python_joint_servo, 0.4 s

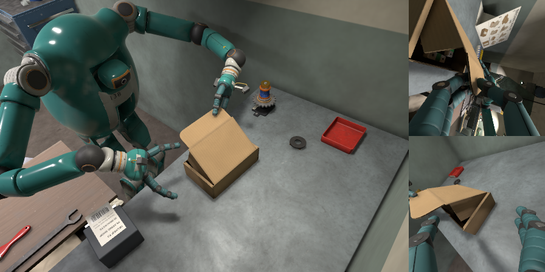R joints 29 63 -13 113 -108 47 -65, 544 -240 979, 66 53 -53, 35 -84 -42, 126, tips 0 -77 144, 12 77 145, -12 77 145. L joints 67 43 -47 77 -51 50 -60, 570 -8 1022, 9 -95 -30, 12 -29 95, 0, tips 0 7 144, 12 -10 147, -12 -5 145. Torso joints 474. Base. Camera 903 -580 1614, -39 57 -72, 88 47 -10
right.servo_j([0.511, 1.098, -0.224, 1.974, -1.881, 0.825, -1.130])
right.gripper.move(0.126)
right.move_thumb(0.000, -0.077, 0.144)
right.move_index(0.012, 0.077, 0.145)
right.move_middle(-0.012, 0.077, 0.145)
left.servo_j([1.177, 0.756, -0.815, 1.347, -0.897, 0.866, -1.055])
left.gripper.move(0.000)
left.move_thumb(0.000, 0.007, 0.144)
left.move_index(0.012, -0.010, 0.147)
left.move_middle(-0.012, -0.005, 0.145)
torso.move(0.474)
base.move(0.000, 0.000, 0.000)

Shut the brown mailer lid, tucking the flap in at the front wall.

right.servo_j([0.703, 0.953, -0.165, 1.459, -1.206, 1.125, -2.064])
right.move_thumb(0.000, -0.079, 0.144)
right.move_index(0.012, 0.078, 0.145)
right.move_middle(-0.012, 0.078, 0.145)
left.servo_j([1.084, 0.721, -0.736, 1.389, -0.984, 0.803, -1.417])
left.move_thumb(0.000, -0.018, 0.129)
left.move_index(0.012, 0.016, 0.134)
left.move_middle(-0.012, 0.011, 0.136)
